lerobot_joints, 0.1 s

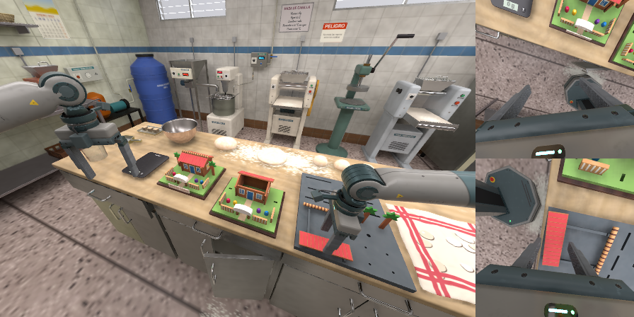R joints 96 70 -106 140 -96 82 4, 394 -329 68, 0 0 -100, 92 -40 0, 70. L joints 105 57 -89 102 -79 102 -134, 575 365 253, 0 0 -100, 0 -100 0, 128. Torso joints 750. Base. Camera 142 -8 593, 81 -7 -58, -9 -100 0
{"right_j1.pos": 96.5, "right_j2.pos": 69.9, "right_j3.pos": -105.6, "right_j4.pos": 139.7, "right_j5.pos": -95.8, "right_j6.pos": 82.0, "right_j7.pos": 3.5, "right_grip.pos": 55, "left_j1.pos": 105.4, "left_j2.pos": 56.8, "left_j3.pos": -88.6, "left_j4.pos": 101.9, "left_j5.pos": -78.7, "left_j6.pos": 102.1, "left_j7.pos": -133.6, "left_grip.pos": 100, "t1.pos": 750.4, "forward.pos": 0.0, "left.pos": 0.0, "turn_left.pos": 0.0}

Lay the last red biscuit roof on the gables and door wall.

{"right_j1.pos": 95.5, "right_j2.pos": 70.4, "right_j3.pos": -106.1, "right_j4.pos": 140.3, "right_j5.pos": -97.4, "right_j6.pos": 81.7, "right_j7.pos": 3.7, "right_grip.pos": 55, "left_j1.pos": 105.4, "left_j2.pos": 56.8, "left_j3.pos": -88.7, "left_j4.pos": 101.9, "left_j5.pos": -78.7, "left_j6.pos": 102.1, "left_j7.pos": -133.6, "left_grip.pos": 100, "t1.pos": 750.4, "forward.pos": -0.1, "left.pos": 0.0, "turn_left.pos": 0.0}
